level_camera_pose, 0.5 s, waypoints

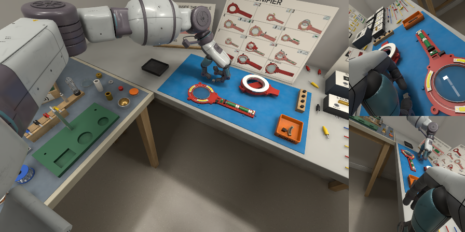R 519 432 106, -17 98 10, -62 -18 76, 38, tips 21 29 153, 30 87 155, 6 87 154. L 178 489 571, 0 100 0, -90 0 43, 10, tips 24 -36 133, 26 -80 135, 9 -54 92. Base. Camera 500, 0 80 60, 100 0 0
R630608276483598510438482576038t500500500i500500500m500500500 L545622393500600500410500543010t500500500i500500500m500500500 B500500500

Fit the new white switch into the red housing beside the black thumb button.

Rt500501500 L545624392500600500411500546009t500499501m500499501
